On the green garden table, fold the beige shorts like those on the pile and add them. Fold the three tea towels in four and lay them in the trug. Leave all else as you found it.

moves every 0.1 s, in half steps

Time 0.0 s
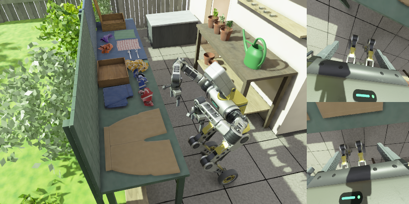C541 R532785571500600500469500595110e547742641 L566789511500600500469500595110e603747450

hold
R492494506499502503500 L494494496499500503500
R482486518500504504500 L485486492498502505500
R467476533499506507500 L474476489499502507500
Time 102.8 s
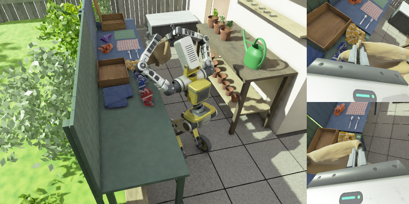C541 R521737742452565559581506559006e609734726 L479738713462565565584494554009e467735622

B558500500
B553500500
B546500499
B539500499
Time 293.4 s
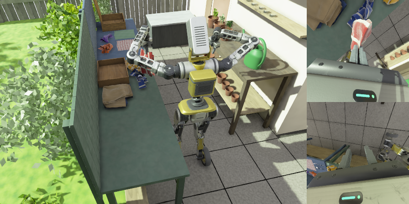C541 R624747693497597526548524416040e689704646 L478738679500600500572500570004e453710617

R498500501
L499500498
hold
hold
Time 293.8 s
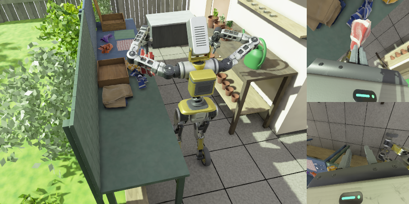C541 R624747693497597526548524415040e690704646 L478738679500600500572500569004e453710617

hold
hold
B505500500
B513500500
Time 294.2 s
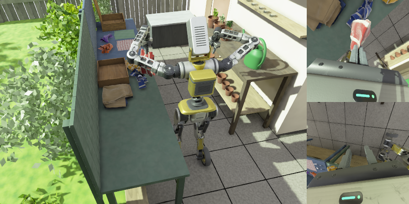C541 R624747694497597526548524415040e689704647 L478738679500600500572500569004e453710618

B522500501
B531500501
B540500501
B547500501
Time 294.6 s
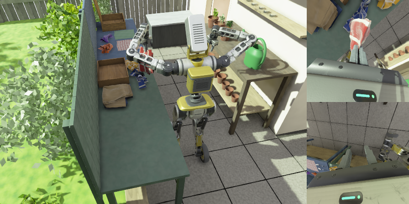C541 R622747706497597526548524416040e687704660 L476738691500600500572500569004e451710630

B553500502
B559500502
B563500501
B567500501
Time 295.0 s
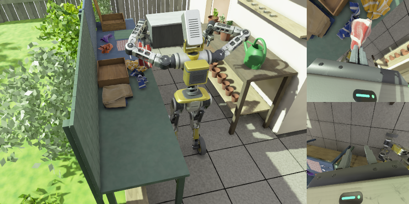C541 R618747731497597526548524416040e683704685 L472738716500600500572500570004e447710654

B569500502
B570500502
B569500502
B568501502
